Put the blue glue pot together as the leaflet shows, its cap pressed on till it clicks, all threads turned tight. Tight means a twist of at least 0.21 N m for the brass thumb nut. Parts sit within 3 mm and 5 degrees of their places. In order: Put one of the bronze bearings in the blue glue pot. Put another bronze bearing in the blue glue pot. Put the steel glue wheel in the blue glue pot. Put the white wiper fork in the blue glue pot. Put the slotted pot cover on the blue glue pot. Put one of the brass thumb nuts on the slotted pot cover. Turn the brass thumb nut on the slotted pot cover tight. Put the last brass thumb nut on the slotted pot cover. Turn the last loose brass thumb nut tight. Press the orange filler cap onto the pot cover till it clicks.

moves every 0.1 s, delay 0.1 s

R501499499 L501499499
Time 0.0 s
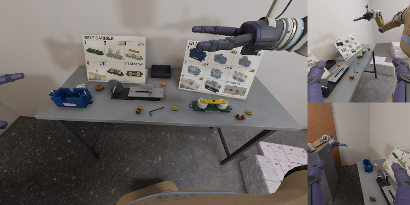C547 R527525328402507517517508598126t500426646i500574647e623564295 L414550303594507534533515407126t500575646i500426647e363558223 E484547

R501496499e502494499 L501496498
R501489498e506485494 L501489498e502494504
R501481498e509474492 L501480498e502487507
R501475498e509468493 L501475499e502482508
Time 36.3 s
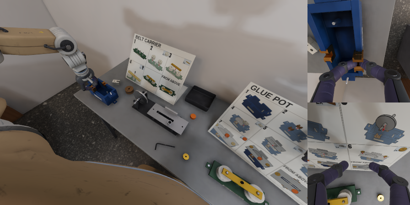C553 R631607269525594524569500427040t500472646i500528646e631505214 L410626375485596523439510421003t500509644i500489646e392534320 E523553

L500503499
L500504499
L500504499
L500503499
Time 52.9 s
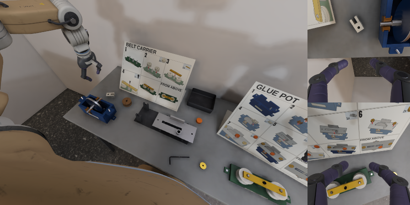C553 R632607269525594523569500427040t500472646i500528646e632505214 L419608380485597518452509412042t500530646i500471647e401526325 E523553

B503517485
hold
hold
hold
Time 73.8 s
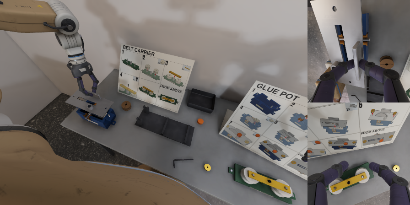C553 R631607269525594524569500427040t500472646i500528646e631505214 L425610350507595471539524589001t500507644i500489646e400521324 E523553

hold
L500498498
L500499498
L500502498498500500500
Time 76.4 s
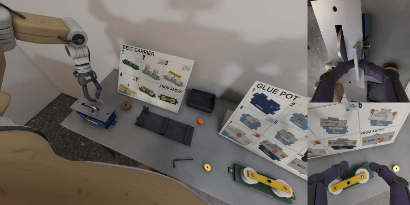C553 R631607269525594524569500427040t500472646i500528646e631505215 L425620349506595468539527588001t500507644i500489646e403527327 E523553

L500503499
L500503498
L500503498
L500503498t500478488i500543467
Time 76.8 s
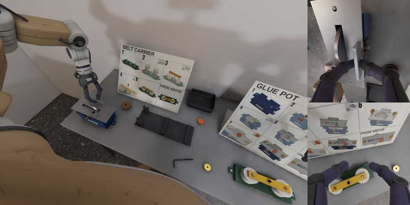C553 R631607269525594524569500427040t500472646i500528646e631505214 L425623349506594468539528588001t500507644i500489646e404528327 E523553

L500503499
L500503499
L500503499
L500502498
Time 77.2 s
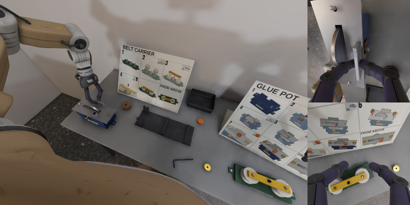C553 R631607269525594524569500427040t500472646i500528646e631505214 L425625349506594468539528588001t500507644i500490646e404530328 E523553

hold
L500498499
hold
hold
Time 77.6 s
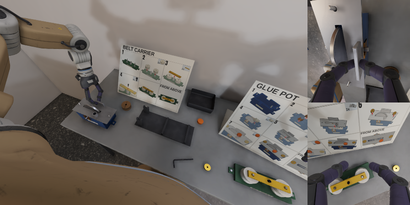C553 R631607269525594524569500427040t500472646i500528646e631505215 L425625349506595468539528588001t500507644i500490646e404530328 E523553

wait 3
Lt500479488i500541469
Lt500489495i500523488
Lt500501500i500500501
Lt500502500i500498500
L500499498t500504500i500496499
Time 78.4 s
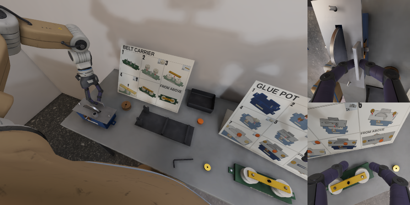C553 R631607269525594524569500427040t500472646i500528646e631505215 L425625349506595468539528588004t500509644i500488647e404530328 E523553

Lt500510501i500492499
Lt500512501i500491499
Lt500508501i500494500
Li500498500
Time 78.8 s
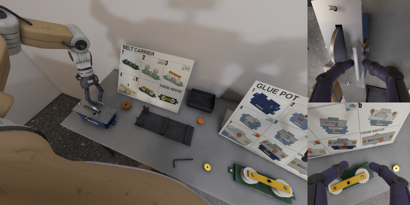C553 R631607269525594524569500427040t500472646i500528646e631505215 L425625349506594468539528588022t500519645i500481646e404530328 E523553

hold
hold
L499494499
L500487499
L502479497500501500500
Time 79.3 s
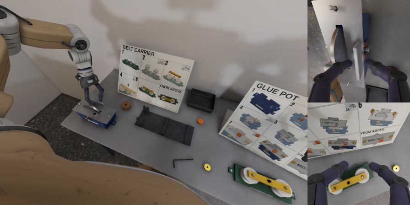C553 R631607269525594524569500427040t500472646i500528646e631505215 L425624349506594468539528588024t500521646i500480646e404529327 E523553

L506473495501502500500t500507500i500493500
L516475490502505500500t500509500i500491500
L529481485503509501500
L542492479504513501500
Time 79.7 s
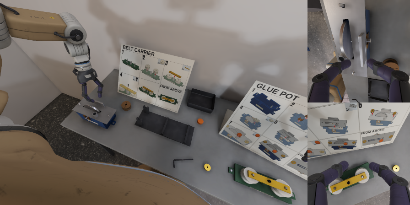C553 R631607269525594524569500427040t500472646i500528646e631505215 L430615347504595470544525586037t500527646i500474646e403523326 E523553

L552500474505515501500
L556506471505516500500
L557507471505517499500e539499514
L552507473505515499500e542497512
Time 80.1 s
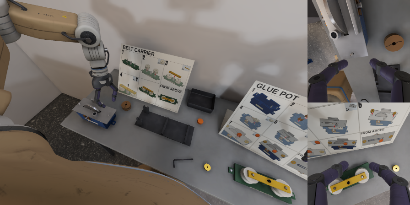C553 R631607269525594524568500427040t500472646i500528646e631505215 L451615337496597477562520576042t500529646i500471646e414522331 E523553

L546507476505513499500
L534505482503510499500
L520503488502506499500
L509501494501503499500
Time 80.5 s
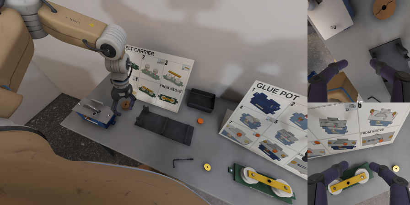C553 R631607269525594524568500427040t500472646i500528646e630505215 L468618329493598484574516565042t500529646i500471646e427522334 E523553

hold
hold
hold
hold
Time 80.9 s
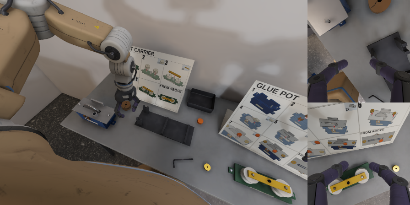C553 R631607269525594524569500427040t500472646i500528646e630505215 L470618328493599485575515564042t500529646i500471646e428522334 E523553

hold
L498500500
hold
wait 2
B499497500
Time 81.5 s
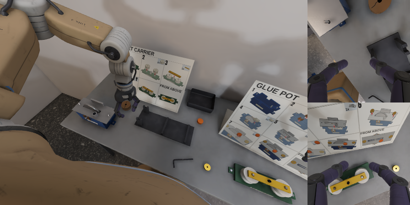C553 R631607269525594524569500427040t500472646i500528646e630505215 L470618328493599485575515564042t500529646i500471646e428522334 E523553

B497490500
B495479500
B492467500
L503497497 B490458499
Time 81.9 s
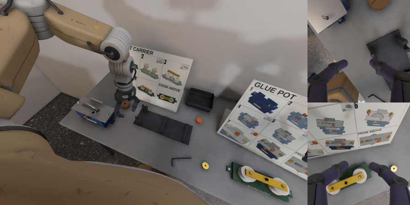C553 R632606269525594523569500427040t500472646i500528646e634505212 L470619327494599485575515564042t500529646i500471646e431522332 E523553

B488450499
B487446500
B487445500
B487445499
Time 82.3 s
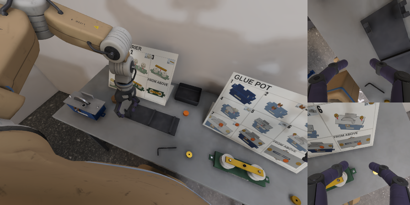C553 R631607269525594524569500427040t500472646i500528646e633505213 L470618328493599485575515564042t500529646i500471646e430522332 E523553

B487449499
B489455499
B491464500
B494474500
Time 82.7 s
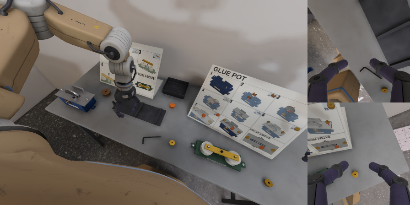C552 R631607270525594524569501427040t500472646i500528646e631505215 L469618328493599485575515564042t500529646i500471646e428522333 E523553

B497486500
hold
hold
hold
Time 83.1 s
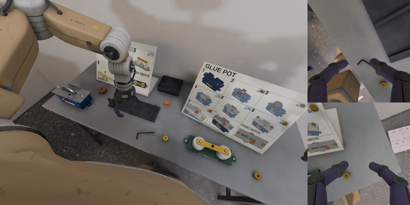C553 R631607270525594524569500427040t500472646i500528646e630505216 L469618328493599485575515564042t500529646i500471646e427522334 E523553

hold
hold
L506500495501502500500
L514503492502504499500
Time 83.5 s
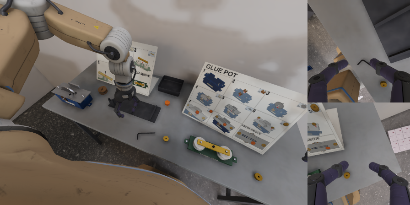C553 R631607269525594524568500427040t500472646i500528646e630505215 L470618328493599485575515564042t500529646i500471646e429522334 E523553

L528506485503508498500
L540508479503512498500
L550510474504515497500
L556512471505516496500
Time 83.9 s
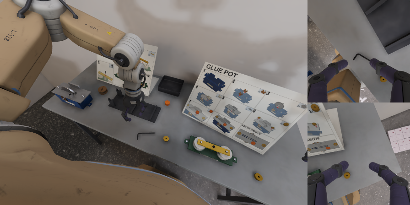C553 R631607269525594524568500427040t500472646i500528646e631505215 L484622321493599490584511554042t500529646i500471646e446525334 E523553

L556513471505516496500
L555514472505516496500e557510483
L546517476504514496500e548513481
L535519481503511496500e535515484
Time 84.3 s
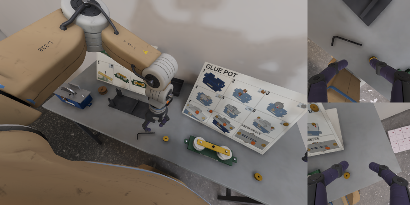C553 R631607269525594524568500427040t500472646i500528646e630505215 L507628310496600498594504533042t500529646i500471646e469530327 E523553

L521518489502507497500e522514489
L508513496501503498500
L501507498
L499503499
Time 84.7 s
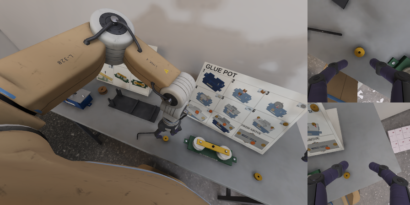C553 R631607269525594524569500427040t500472646i500528646e630505215 L515635306499600500597501525042t500529646i500471646e475535324 E523553

hold
hold
L499502501
L499507502
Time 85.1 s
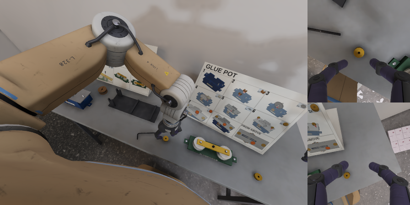C553 R631607269525594524569500427040t500472646i500528646e630505215 L515636306500600500597500525042t500529646i500471646e475535324 E523553

L499513503
L499517503
L499517502
L499515501
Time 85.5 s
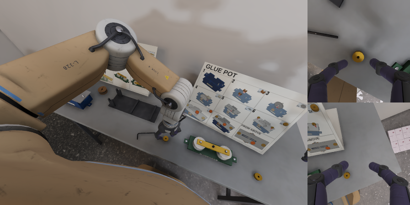C553 R631607269525594524569500427040t500472646i500528646e630505215 L516642308499600500597501525042t500529646i500471646e476540324 E523553

L498511500501500499500
L498507499t500495500i500505500
Lt500489500i500511500
Lt500497500i500502500
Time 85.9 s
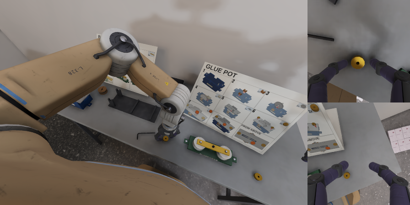C553 R631607269525594524569500427040t500472646i500528646e630505215 L515646308500600500597500525038t500527646i500473646e476543323 E523553

Lt500497499i500506498
L499499500t500493498i500512497
Lt500489497i500516495
Lt500502501i500497501
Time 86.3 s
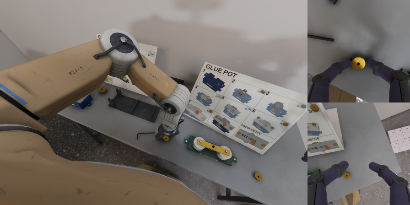C553 R631607269525594524569500427040t500472646i500528646e630505215 L516647308500600501597500525024t500521645i500480645e476543323 E523553

Lt500499500i500502500
Lt500496499i500507498
Lt500492497i500513496
hold
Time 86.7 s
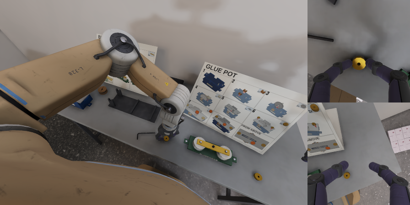C553 R631607269525594524569500427040t500472646i500528646e630505215 L516646308500600501597500525023t500521645i500481645e476543323 E523553

Lt500491497i500512496
Lt500493498i500510497
Lt500496500i500505499
Lt500497500i500504499
L498498499
L498493500
L498486502500498500500
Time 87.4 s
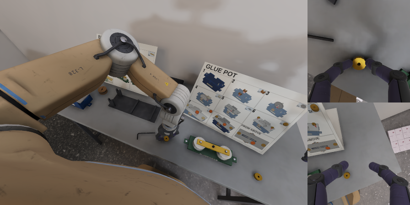C553 R631607269525594524569500427040t500472646i500528646e630505215 L515646308500600501597500525024t500521646i500481646e476542324 E523553

L495475508500489500500
L491465515500479499500
L485460525500467499500t500495499i500506499
L482459532499458500500t500494498i500508498
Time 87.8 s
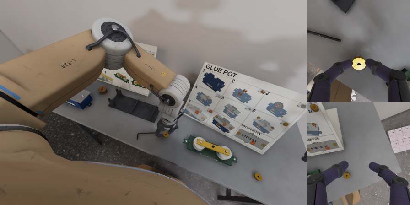C553 R631607269525594524569500427040t500472646i500528646e630505215 L513635313501600501589499545024t500521646i500481646e468535328 E523553

L481461535499455500500t500493498i500509498
L482465533500457500500t500493497i500511496e473479508
L486474524500468500500t500492497i500513496
L491483514500480500500t500491497i500514495
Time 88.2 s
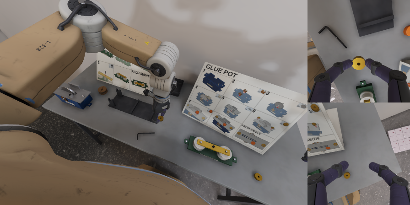C553 R631607269525594524569500427040t500472646i500528646e630505214 L506620327501600501546499589022t500520646i500481646e456526332 E523553

L496491506500490500500t500493498i500511496e499493499
Lt500496499i500507498
Lt500497499i500505498
hold
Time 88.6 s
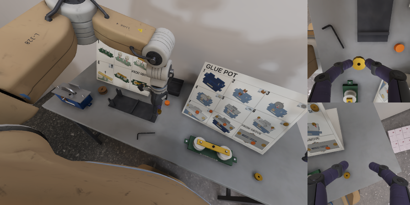C553 R631607269525594524568500427040t500472646i500528646e630505215 L505617329501600501534499594022t500520646i500481646e456524332 E523553

L498499500500500500500
B498506500
B495518500
B492532500
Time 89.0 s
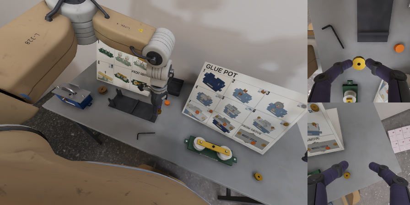C553 R631607269524594524568501427040t500472646i500528646e627505215 L504617330500600501534499594023t500521646i500481646e452524332 E523553

B489543500
B487552500
B486557500
B485559500
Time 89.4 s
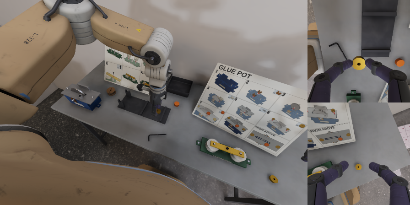C553 R630606269525594524569500427040t500472646i500528646e627505216 L504617330501600501534499594023t500521646i500481646e452524332 E523553

B485559500
B486554500
B488548500
L499499499 B491537500
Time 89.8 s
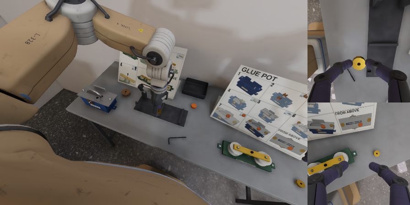C553 R631607269525594524568500427040t500472646i500528646e628505215 L505617330501600501534499594023t500521646i500481646e454524332 E523553

B494524500
B497511500
hold
hold
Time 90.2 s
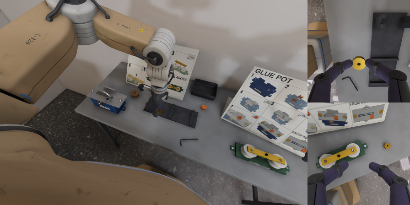C553 R632607269525594523568500427040t500472646i500528646e632505214 L506617329501600501534499594023t500521646i500481646e457524331 E523553

hold
hold
hold
hold
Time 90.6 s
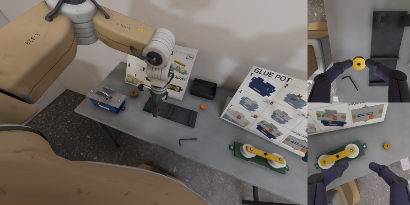C553 R631607269525594524569500427040t500472646i500528646e630505215 L505617330501600501534499594023t500521646i500481646e455524332 E523553

hold
L494494501500494500500
L487488504500487500500e489490501
L476478508500476499500e477481501
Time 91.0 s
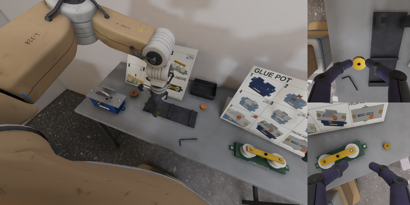C553 R631607269525594524568500427040t500472646i500528646e630505215 L503616330501600501528499596023t500521646i500481646e453523332 E523553

L467470511500465500500e469476500
L461466514499457500500t500495499e462474498
L459466515499454500500t500494498i500507498e461474494
L457471516499452500500t500493498i500509498e461477492
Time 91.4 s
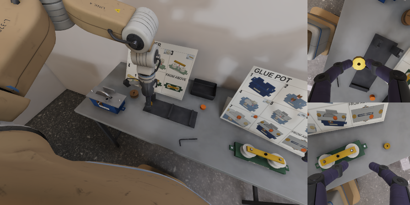C553 R631607269525594524569500427040t500472646i500528646e630505215 L490604335501600501476499597023t500520646i500481646e437512331 E523553

L458479516499452500500t500492497i500511497
L458485517499451500500t500492497i500512496e466492493
L457489517499451500500t500491497i500513495e468495492
L457491517500451501500e468498492
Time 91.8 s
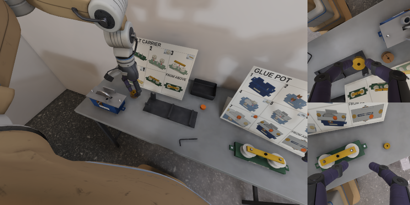C553 R631607269525594524569500427040t500472646i500528646e630505215 L473596343501600501419501558022t500519645i500481646e421507328 E523553

L458493516500452501500t500491497i500514495e471504494
L458495516500451500500e474502492
L459499515500453500500e477501491
L459503514500452500500e478507493
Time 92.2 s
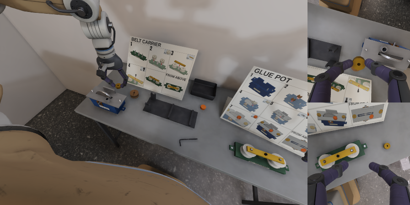C553 R631607269525594524569500427040t500472646i500528646e631505214 L455594350501600501400501491021t500519646i500481646e408508324 E523553

L460505514500452500500e478511494
L459507514500451501500
L459508514500451501500
L459513516500451500500t500493498i500510497
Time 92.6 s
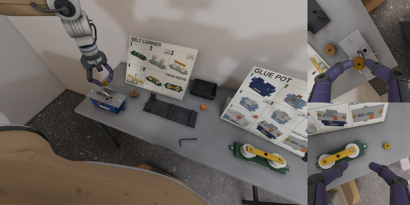C553 R631607269525594524569500427040t500472646i500528646e631505215 L439596356500600500430500429007t500513643i500490643e399514321 E523553

L459519518500452500500t500506503i500490504
L460526520500454501500
L475519514501471501500i500489504
L491507505
